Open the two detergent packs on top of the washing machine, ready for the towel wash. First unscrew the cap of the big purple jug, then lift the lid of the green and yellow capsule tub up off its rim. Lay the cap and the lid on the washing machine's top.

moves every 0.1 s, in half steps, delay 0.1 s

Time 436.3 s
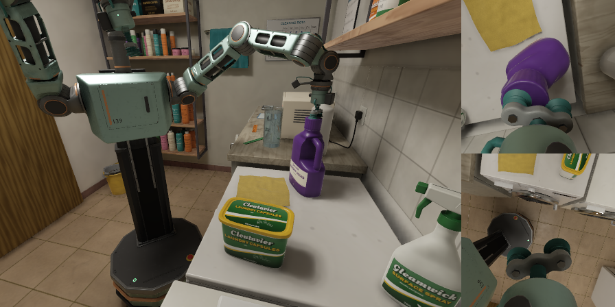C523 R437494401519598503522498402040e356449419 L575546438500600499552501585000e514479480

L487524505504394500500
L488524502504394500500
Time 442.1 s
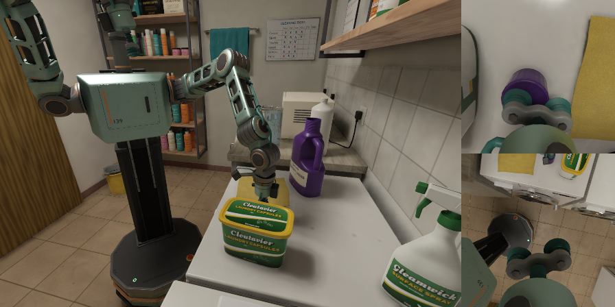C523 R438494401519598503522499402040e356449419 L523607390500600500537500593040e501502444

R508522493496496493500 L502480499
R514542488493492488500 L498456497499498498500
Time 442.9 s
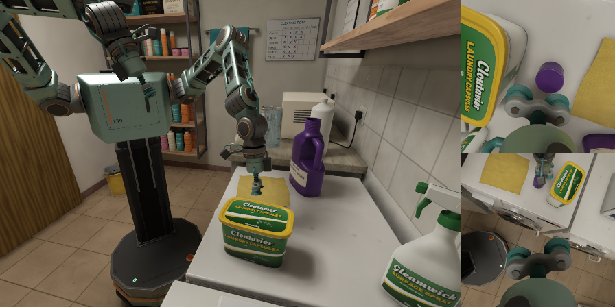C523 R448524392547587490538469413040e350462396 L516583382513595473516525595040e500483455

R538610467469480469500 L437458434479448512500
R538610467469482469500 L434468432495448519500
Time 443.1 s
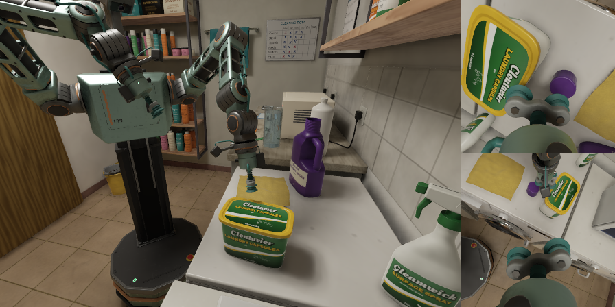C523 R453536389557580484540456420040e351467390 L510578376515593467497533594040e498482453

R538608467467482470500 L440480440508452523500
R540608466465482471500 L457490458512466521500
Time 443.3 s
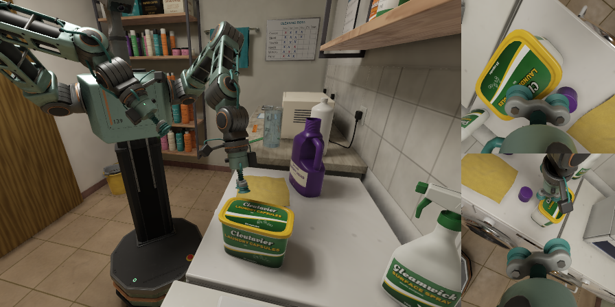C523 R457547386567572480540443428040e354474385 L503576369512595472478530593040e494484448

R543610466463484471500 L476496474508480514500
R546610467461486472500 L491500489504490507500
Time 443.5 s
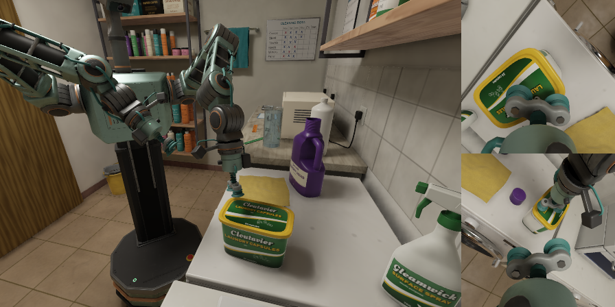C523 R461558382575562476537431438040e358484380 L500575366509597476469525592040e491486445

R547610469459486473500e539626452
R547608466459488473500
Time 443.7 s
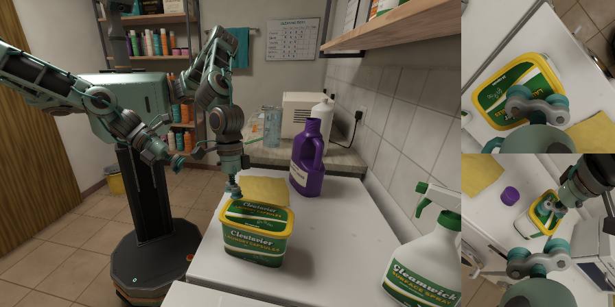C523 R467569379582550473533419451040e363496375 L500575366508597477467524591040e491486444

R550606462459490473500
R554600462456492472500
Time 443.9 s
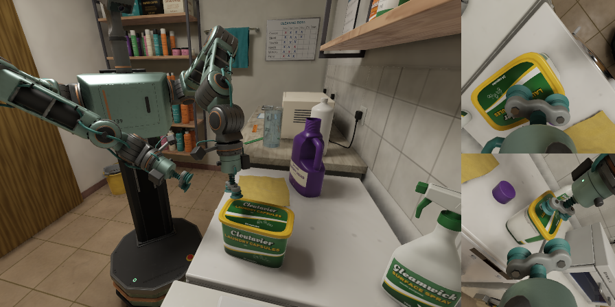C523 R472580375588538470526411464040e368510372 L500575366508597477467524591040e491486444

R558592465455494473500 L501500502
R555574471459496477500
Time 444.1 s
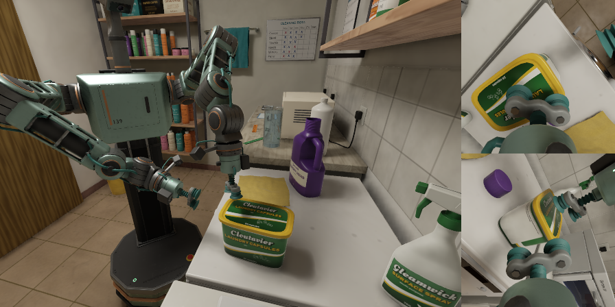C523 R478590371591524467517404478040e376523374 L500575365508597477467524591040e491486444

R552556477466496480500
R539534484475498484500
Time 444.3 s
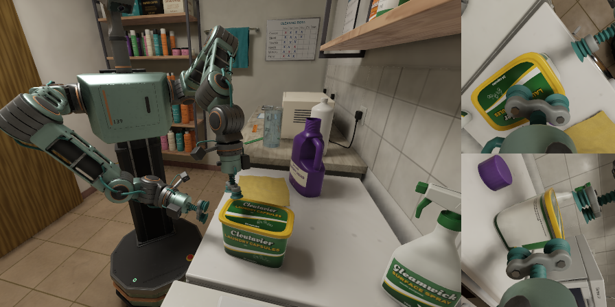C523 R484596368593513466511401490040e382534377 L500575366508597477467524591040e491486444

R526518492484500488500
R512506498493500495500
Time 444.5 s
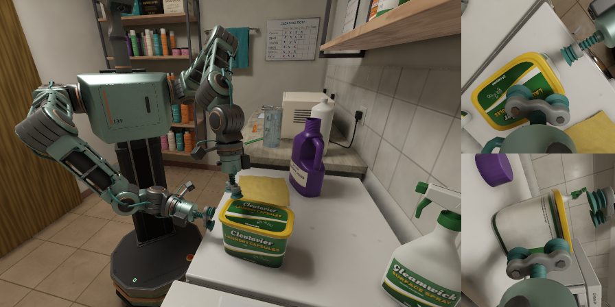C523 R487598367593507465506400496040e385539380 L500575366508597477467524591040e491486444

hold
hold
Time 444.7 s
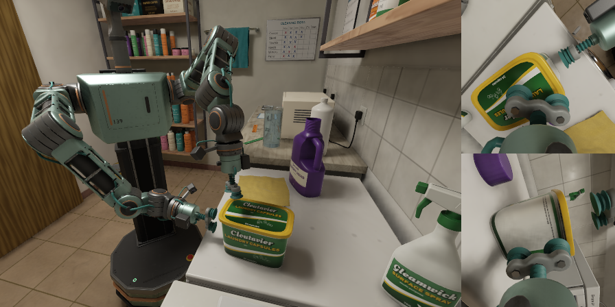C523 R487599367594506465506400497040e386540380 L500575366508597477467524591040e491486444

hold
R512504500497500495500 L499504498505500501500
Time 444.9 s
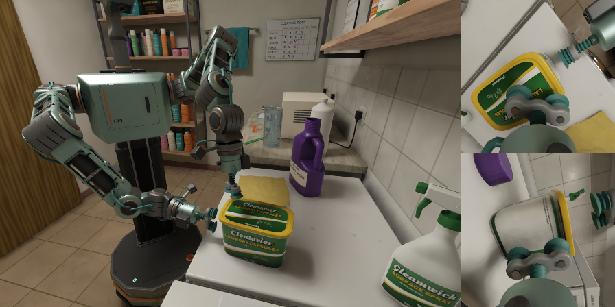C523 R487599367594506465506400497040e386540380 L500575366508597477467524591040e491486444

R523510501495500491500 L498508497511500503500
R531512498497498490500 L496520493518500508500
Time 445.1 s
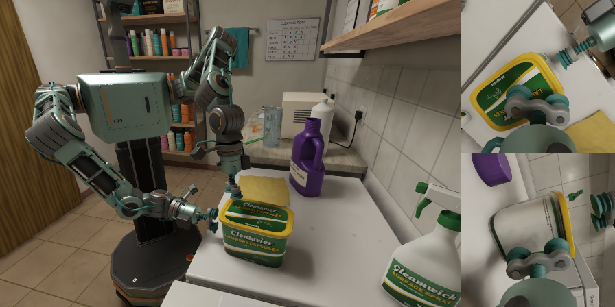C523 R490600367594503465503400499040e388544382 L500576365507598481467521592040e490488443

R534508495497498490500 L496526489524500509500
R528504496 L496528489526498508500
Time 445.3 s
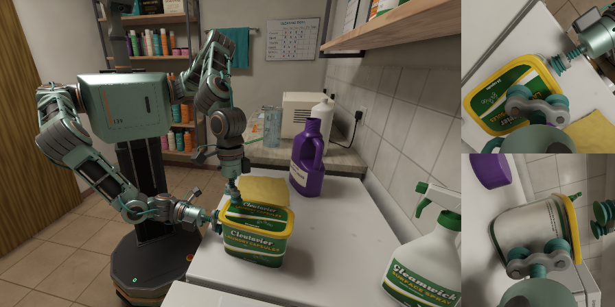C523 R494601367594499466499400500040e390548385 L499579364504599489467512594040e487492438

R519502496499502498460 L495526491523498508500
R509500495 L495526496514500504500
